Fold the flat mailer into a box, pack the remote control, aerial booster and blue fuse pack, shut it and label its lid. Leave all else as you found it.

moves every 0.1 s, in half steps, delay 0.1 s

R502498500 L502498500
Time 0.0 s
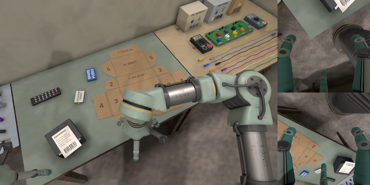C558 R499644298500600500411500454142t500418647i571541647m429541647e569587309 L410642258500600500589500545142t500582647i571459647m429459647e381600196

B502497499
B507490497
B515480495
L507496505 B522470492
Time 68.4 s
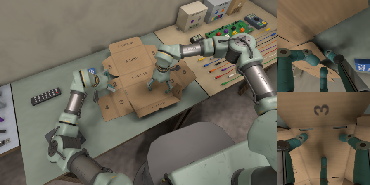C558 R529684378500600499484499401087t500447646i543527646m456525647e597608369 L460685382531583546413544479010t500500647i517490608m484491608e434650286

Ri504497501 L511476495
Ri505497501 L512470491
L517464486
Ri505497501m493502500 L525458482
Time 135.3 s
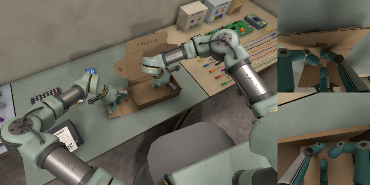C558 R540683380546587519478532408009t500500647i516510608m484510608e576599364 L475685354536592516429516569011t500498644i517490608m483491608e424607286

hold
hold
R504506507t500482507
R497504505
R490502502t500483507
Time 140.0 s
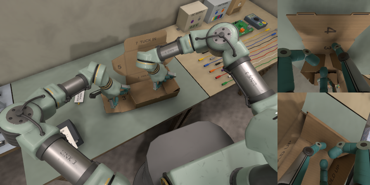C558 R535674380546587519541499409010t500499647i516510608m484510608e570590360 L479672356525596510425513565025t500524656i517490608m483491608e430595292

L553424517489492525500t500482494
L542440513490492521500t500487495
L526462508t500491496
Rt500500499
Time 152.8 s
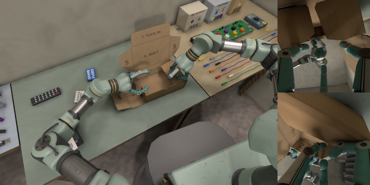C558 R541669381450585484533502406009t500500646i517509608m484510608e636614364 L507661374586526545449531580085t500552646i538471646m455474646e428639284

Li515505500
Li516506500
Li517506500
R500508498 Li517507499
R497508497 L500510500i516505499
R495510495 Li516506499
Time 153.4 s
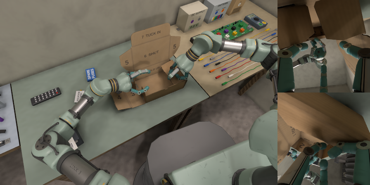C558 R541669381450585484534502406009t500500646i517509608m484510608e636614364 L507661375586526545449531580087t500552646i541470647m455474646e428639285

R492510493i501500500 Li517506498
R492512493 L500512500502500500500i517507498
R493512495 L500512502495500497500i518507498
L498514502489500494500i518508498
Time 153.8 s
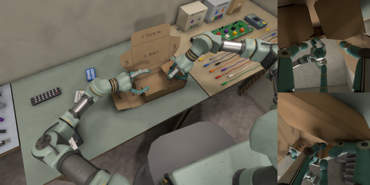C558 R541669380451585484534502406010t500500646i518509608m484510608e635614365 L507661375586526544449532580088t500552646i542470647m455474646e428639285

R497512497i499500500 L499516504484500493500i518508498
Ri498499500 L499514504482500492500i518509498
L501510504477500489500i518508498
Ri498499500 L500504502475500487500
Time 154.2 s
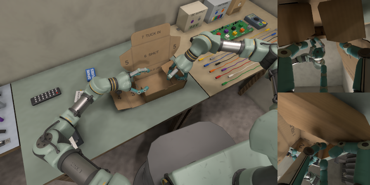C558 R540669380451586484534502406010t500500646i518510608m484510608e635614365 L507662376587526542451542576088t500552646i545474647m455474646e429638287

L502502500475500487500
Ri498498500 L505500497477500489500i513504498
L507502494482500492500i510502498
Ri498498499 L510504492486500493500i505501499
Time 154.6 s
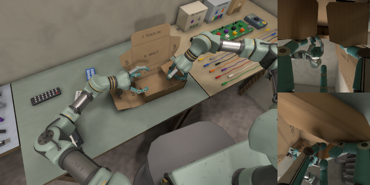C558 R540669380451586484534501406010t500500646i517511609m484510608e635614365 L507661376589526538454555570092t500552646i554479646m455474646e429637288

L510508490490500494500i501501499
L512510489493500495500i498501500
Ri499498499 L510510490i496500501
L508510490i494499501
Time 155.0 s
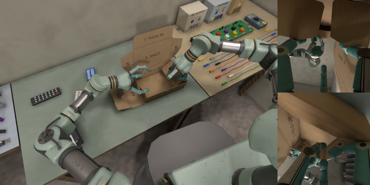C558 R540670380451585484534502406009t500500646i516510609m484510608e635614365 L508661375589526537455560566093t500550646i557479645m455474646e429637288

Ri500499499 L507510492t500503500i491497501
Ri501499499 Lt500504501i492496501
Li494496501
Ri502500500 Lt500505500
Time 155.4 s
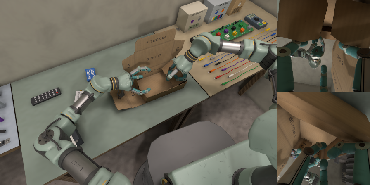C558 R540670380450585484534502406008t500500646i515509608m484510608e635615365 L509662374589526537455560566088t500550647i548475646m455474646e429638288

Ri502500500 Lt500505500i498499500
hold
Ri502500500 Lt500506500
L502508498498500498500
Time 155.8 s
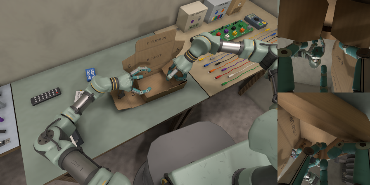C558 R540670380450585484534502406008t500500646i516509607m484510608e635615365 L509662374589526537455560566088t500551647i545474647m455474646e429638288

Ri502500501 L503510495504500501500
L504514491511500504500t500506499
Ri502500501 L504516491513500505500
Ri502500501 L505516493513500505500t500506499
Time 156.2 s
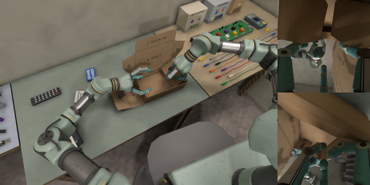C558 R540670380450585484534502406009t500500646i516509608m484510608e635615365 L510662373589526539454555569088t500552647i545474647m455474646e429638287

L503514495511500504500
R504506499500500500500 L500512498509500504500
R505508503505504495500 L498512500
R506512507511510487500i502501501 L496512501504500501500i503503500
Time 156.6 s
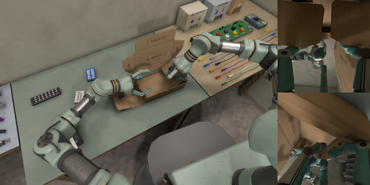C558 R540670380451586484533502406009t500500646i516509608m484510608e635614365 L510663373588526540452549573089t500554646i542471647m455474646e429639286

R507516511520516479500 Li504503500
R507518513525522472500 L498512500502500500500i504504500
R509520514528524467500 L498512500t500503500
R509520514529526465500 Li505505500
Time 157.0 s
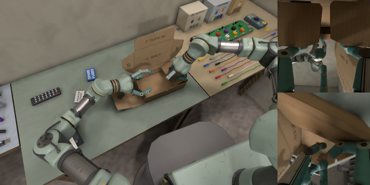C558 R541672382460592496526507404009t500500646i517510608m484510608e633611366 L509663373588526541452548573089t500554646i542470647m455474646e429639286

R509520514531524462500 Lt500502500
R509520514530520461500 Li506506500
R511520512530514459500
R510518510527508457500 Li507507500
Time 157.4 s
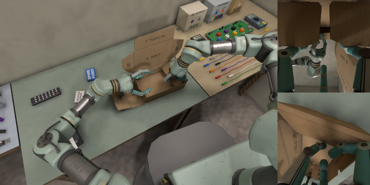C558 R543675385480597514517518403009t500500646i516510608m484510608e624605368 L509663373587527541451548573089t500553646i542470647m455474646e429639286

R512516508523504458500
R512514508522502460500i502499502e412462501 Lt500502500i508508499
R511512506517500466500 Li508508499
R510508506514498470500t500500501 Li509508499
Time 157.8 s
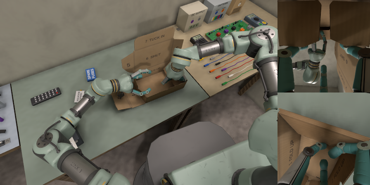C558 R545678386504596528520527406010t500500646i517510608m484510608e608598369 L509663373587527540452549573088t500553646i543472646m455474646e429639286

R508498510502492479500 Lt500501501
R508490517491486486500i502499501 Li510508500
R507482521480480492500t500499500i501499501
R508476525472478494500 Li511508499
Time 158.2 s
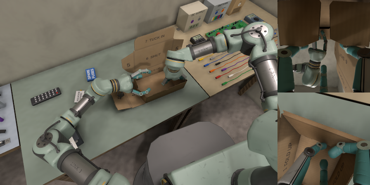C558 R546678388513595527528523407010t500501647i517510609m484510608e604595368 L509663373588527540452549573089t500554647i544473647m455474646e428639286

R508472527467474497500 Li510508499
R508472529465472498500 Lt500500499i510508499
R510476525467474507500i502499500
R511482522469480515500 Li511507499
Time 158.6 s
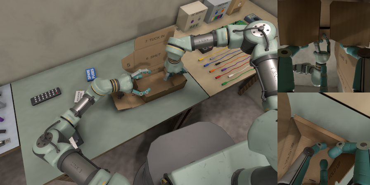C558 R547674392512599512540506409010t500500646i517509609m484510608e604594368 L509663373588527540452549572088t500553647i544474647m455474646e428639286

R511490514474488528500i500500499
R512498510477494534500 Lt500501500
R510508506i499501500
R507518503t500498501
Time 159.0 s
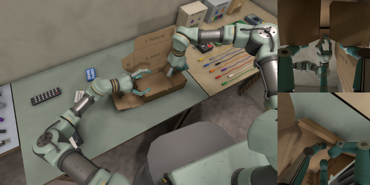C558 R548673393499600500545500411010t500501646i518509608m484510608e611597368 L509663374588527540452549572088t500552646i544475647m455474646e428639286

Li511505499
R500512498 Li512505499
Ri500500501
R500508498t500499501
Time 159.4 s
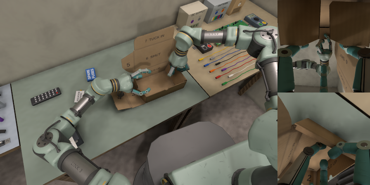C558 R548675393495600498545500411009t500500647i517509606m484510608e614599369 L509663374588527540452549572088t500553646i545475647m455474646e429639286

Ri500500502
Li512504498
hold
R500508498500500500500i500500503
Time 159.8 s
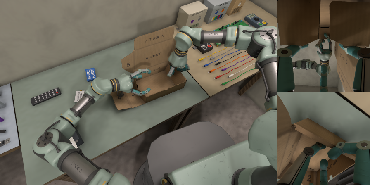C558 R548675393496600498545500411009t500499647i516509606m484510608e614599369 L509663374588527540452549572088t500553646i545475647m455474646e429639286

R500510500505498493500 Lt500500501i512504499
R500512500509498484500t500501500i500500504
R500514500511498477500t500501500
R500514500512500473500
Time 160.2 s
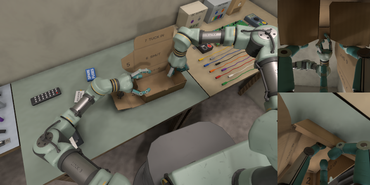C558 R548675393502600501545500411009t500500647i516510606m484510608e610598369 L509663374588527540452549572089t500553647i546474647m455474646e429639286

R502516500512500473500i501500505 Li511504499
R504516499513500475500
Rt500500499i501499505 Lt500500499
hold
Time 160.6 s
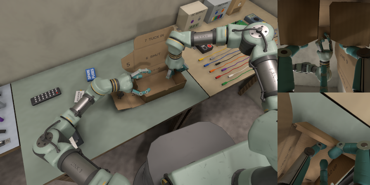C558 R549676394516598507545499411009t500500647i517510608m484510608e602595368 L509663374588527540452549572089t500552647i546474647m455474646e429639286

hold
R502510502i499500504
hold
hold
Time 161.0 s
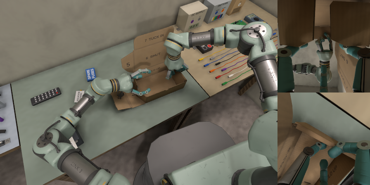C558 R549676394518598508545499411009t500500646i517509608m484510608e602595368 L509663373588527540452549572089t500552646i546474647m455474646e429639286

Li509504498
L503512497t500501500
Ri499499503 L503500497
L503486497502500502500t500504500i512502499m497498500
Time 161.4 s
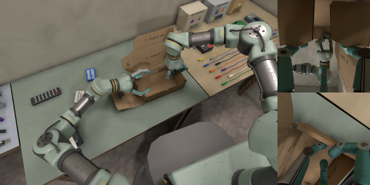C558 R549676394518598508545499411009t500500646i517510609m484510608e602595368 L509663373588527540452549572089t500552646i547474646m455474646e429638286

Ri498499503 L501472496500500508500t500514500i520497498m490494500
L495464495494500520500t500519500i525492497m484491500e486426509
Rt500500501 L490466494488500531500t500515500i522492497
L486476493482500541500t500507500i503492500
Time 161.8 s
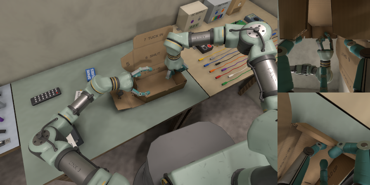C558 R549676394518598508545499411009t500500646i517510609m484510608e602595368 L509660373586532539449548572122t500568647i568470645m443467647e427634287

L484488491479500546500i492496502
Rt500499500i498498502 L482492492478500548500i488498503
L482496492478500550500t500499500
L482496492476500550500
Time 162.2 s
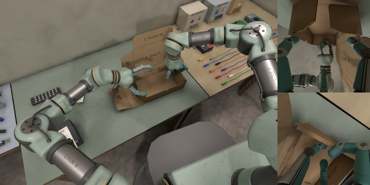C558 R549676394518598508545499411009t500500647i516510609m484510608e602595368 L506658372576555535439542567128t500572647i564464646m439465646e427616290

L484496493476498550500
L484496493476498550500i499500500
L484496493478498550500
Ri499499501 L484498493478500550500
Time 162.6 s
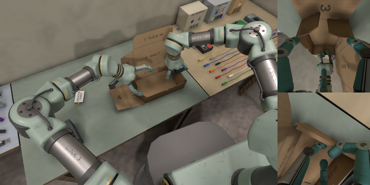C558 R549676394518598508545499411009t500500647i516509609m484510608e602595368 L502659370555579526427531562126t500570647i562464647m439465646e433595297

L484498493478500550500
L484498493476500550500
L484500493476500550500
L484506493476500548500t500504500i503498500m497498500
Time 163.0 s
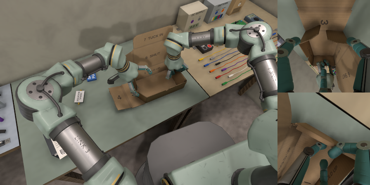C558 R549676394518598508545499411009t500500646i516510608m484510608e602595368 L499659369535592516422519559125t500570647i562464647m439465646e440586301

Ri499498502 L489532494480500541500
L491562496486500530500
L495586497492500518500
L497596497
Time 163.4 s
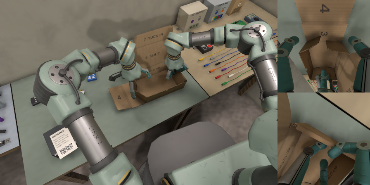C558 R549676394518598508545499411009t500500647i516509608m484510608e602595368 L496667368514599506418508557133t500574647i565463646m436463646e452581310

L500592498
Rt500500501 L500582498
L502568498e506540519
Ri498499502 L502554498
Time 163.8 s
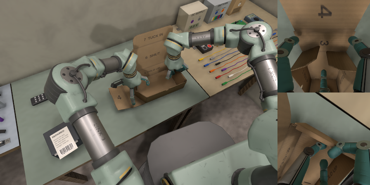C558 R549676394518598508545499411009t500500647i517509608m484510608e602595368 L496679368512599505418507557133t500575647i565462646m436463646e453587313

L502544500
L500538500
L500534498
hold
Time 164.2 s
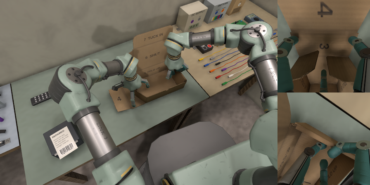C558 R549676394517598508545500411009t500500648i516508608m484510608e602595368 L496684368511599506418506557134t500574646i566462646m436463646e455590315

Rt500500499 Li498501501
L499532496
Ri499500501 Li497501502
Li497502502
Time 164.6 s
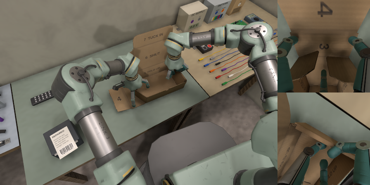C558 R549676394517598508545499411009t500499647i516508608m484510608e602595368 L496684368509599505418505557134t500575646i566462645m436463646e456590316

R500510500502502498500i499501502 Li496502503
R500508498503504495500
R498504498508508490500
R498500498513514483500t500501500i498501502 Li495502503
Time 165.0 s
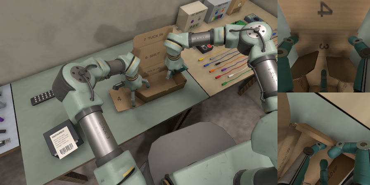C558 R549676394519598509545500410009t500500647i517509608m484510608e601595368 L496684368509600504418505557134t500575646i566462646m436463646e456590316

R497496497516520480500 Lt500500501
R497496497522528479500
R497498495524534480500i498501500 Li494502502
R497502495525540484500 Li494503502
